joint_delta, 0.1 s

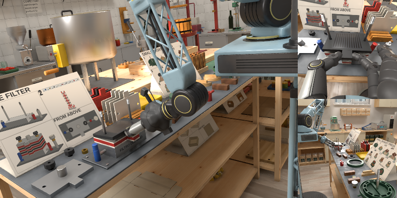R joints -50 58 20 134 69 -79 94, 437 351 92, 86 -11 -50, -13 -99 -1, 25, tips 0 -26 175, 30 95 176, 0 22 178, -30 95 176. Torso joints 660. Base. Camera -110 1036 472, 54 -79 -30, -84 -52 -13

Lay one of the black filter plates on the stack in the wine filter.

R500510498496493501506485t500522492i500500500m500467485 B500500500
